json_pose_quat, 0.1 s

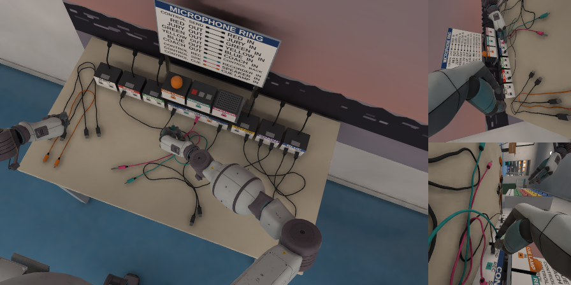R 715 71 70, 77 29 -56, -28 95 10, 0, tips 20 46 153, 25 73 156, 9 56 78. L 555 457 212, 62 36 -70, -51 86 -1, 12, tips 21 -35 154, 23 -81 155, 8 -54 93. Base. Camera 218 -181 1477, 34 5 -94, 34 -94 7
{"right": {"position": [0.715, 0.071, 0.070], "rotation": [0.454, -0.102, 0.878, 0.110], "gripper": 0.000, "thumb": [0.020, 0.046, 0.153], "index": [0.025, 0.073, 0.156], "middle": [0.009, 0.056, 0.078]}, "left": {"position": [0.555, 0.457, 0.212], "rotation": [0.377, -0.245, 0.888, 0.100], "gripper": 0.012, "thumb": [0.021, -0.035, 0.154], "index": [0.023, -0.081, 0.155], "middle": [0.008, -0.054, 0.093]}, "base": [0.000, 0.000, 0.000]}

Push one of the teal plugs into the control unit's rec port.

{"right": {"position": [0.740, 0.065, 0.065], "rotation": [0.461, -0.032, 0.884, 0.074], "thumb": [0.025, 0.065, 0.146], "index": [0.028, 0.053, 0.149], "middle": [0.009, 0.055, 0.079]}, "left": {"position": [0.555, 0.457, 0.211], "thumb": [0.021, -0.036, 0.154], "middle": [0.008, -0.054, 0.092]}}
